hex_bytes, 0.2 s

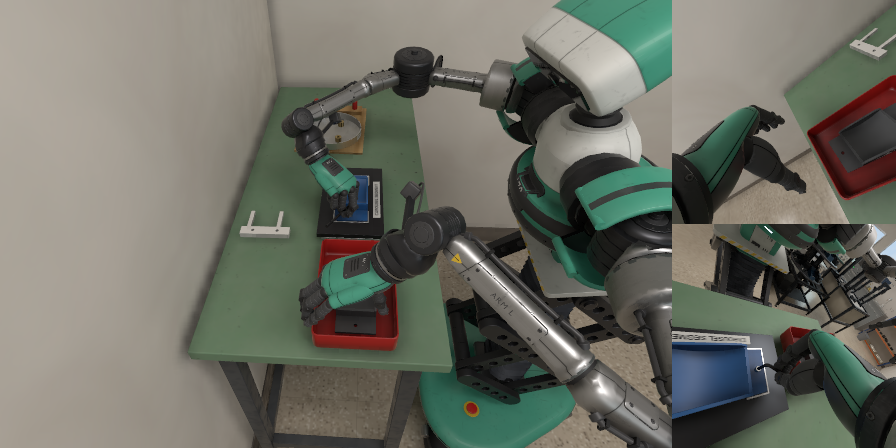R 7 621 670, 4 100 -5, 77 -6 -64, 0, tips 15 39 124, 23 53 126, 6 54 125, -10 43 56, -22 42 51. L 7 527 344, 0 100 0, 100 0 -8, 96, tips 15 10 124, 21 -102 125, 4 -104 125, -12 -104 121, -28 -102 104. Base. Camera 695, -1 71 71, 100 2 0

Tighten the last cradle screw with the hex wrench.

8117877F980C7D7C61FFF800800800800800800800800800800800800800800800800800800800800800000800800800800800800800800800800800800800800800800800800
